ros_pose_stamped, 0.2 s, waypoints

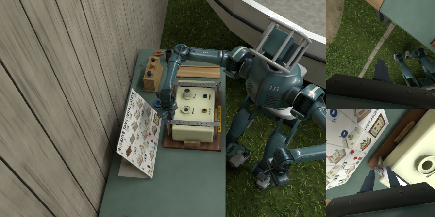R 513 -304 170, 0 0 -100, -100 -4 0, 34. L 491 331 291, -1 0 -100, -51 -86 0, 0. Base. Camera 1183 525 1593, -39 -50 -78, -73 68 -8
right_pose: {position: {x: 0.5129, y: -0.3040, z: 0.1697}, orientation: {x: 0.720, y: -0.694, z: 0.000, w: 0.000}}
right_gripper: {position: 0.0337}
left_pose: {position: {x: 0.4906, y: 0.3307, z: 0.2911}, orientation: {x: 0.964, y: -0.267, z: -0.002, w: 0.001}}
left_gripper: {position: 0.0000}
base: {forward: 0.0000, left: 0.0000, turn_left: 0.000}

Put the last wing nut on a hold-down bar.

right_pose: {position: {x: 0.5129, y: -0.3040, z: 0.1727}, orientation: {x: 0.720, y: -0.694, z: 0.000, w: 0.000}}
left_pose: {position: {x: 0.4907, y: 0.3310, z: 0.2910}, orientation: {x: 0.964, y: -0.267, z: -0.002, w: 0.001}}
left_gripper: {position: 0.0001}
base: {forward: 0.0000, left: 0.0001, turn_left: 0.000}
